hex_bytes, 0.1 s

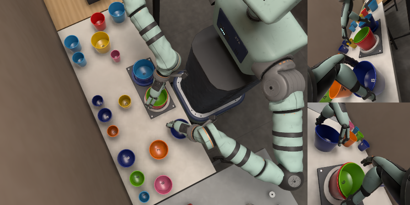R 1 960 246, -1 100 1, -54 1 -84, 81, tips 13 -21 97, 18 99 98, 4 100 99. L 96 983 110, 0 100 0, 93 0 -37, 79, tips 13 11 103, 18 -83 106, 3 -79 105. Base. Camera 1050, -1 98 22, 100 1 0

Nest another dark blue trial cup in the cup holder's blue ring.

8047FE7F58008008000008008008008008008008008008008047FD7CD800800800336800800800800800800800800800800800800
